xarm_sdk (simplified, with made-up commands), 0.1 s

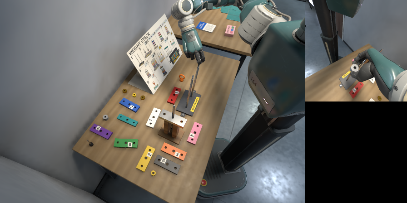R 180 -285 309, -35 2 -93, 8 100 0, 20, tips 15 28 125, 24 62 125, 6 63 125, -10 43 56, -21 40 52. Base. Camera 461 298 868, -5 -57 -82, -99 14 -4
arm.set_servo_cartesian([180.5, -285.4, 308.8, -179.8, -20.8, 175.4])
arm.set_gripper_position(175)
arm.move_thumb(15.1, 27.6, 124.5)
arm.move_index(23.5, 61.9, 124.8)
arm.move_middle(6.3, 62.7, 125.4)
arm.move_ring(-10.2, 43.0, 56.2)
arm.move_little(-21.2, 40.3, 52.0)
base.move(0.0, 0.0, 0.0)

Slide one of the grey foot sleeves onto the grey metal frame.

arm.set_servo_cartesian([180.4, -285.4, 308.9, -179.8, -20.8, 175.4])
arm.set_gripper_position(40)
arm.move_thumb(15.3, 41.5, 121.2)
arm.move_index(22.7, 55.6, 123.6)
arm.move_middle(5.7, 56.0, 123.0)
arm.move_ring(-10.6, 42.5, 55.6)
arm.move_little(-20.4, 39.7, 52.7)
base.move(0.1, 0.0, 0.0)
